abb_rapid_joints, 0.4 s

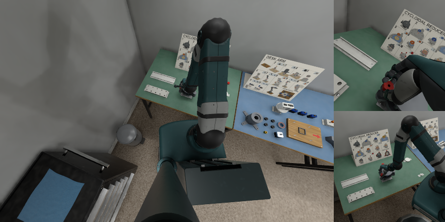R joints 1 49 130 -40 25, 512 20 126, 10 25 -96, 94 -35 0, 14, tips 7 32 123, 24 57 124, 4 65 124. Torso joints 801. Base. Camera -4 171 926, 36 -3 -93, -7 -100 0
MoveAbsJ [1.1,49.4,130.3,-39.5,24.6], vmax, fine, tool0;
g_MoveTo 14.1;
Set_thumb [7.4,32.4,123.0];
Set_index [23.7,57.4,124.3];
Set_middle [3.7,65.5,124.1];
Set_torso [800.9];
Set_base [0.0,0.0,0.0];

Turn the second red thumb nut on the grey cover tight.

MoveAbsJ [1.6,49.3,130.6,-39.7,25.2], vmax, fine, tool0;
g_MoveTo 0.5;
Set_thumb [22.6,67.0,107.1];
Set_index [19.8,38.9,115.5];
Set_middle [4.3,50.2,119.0];
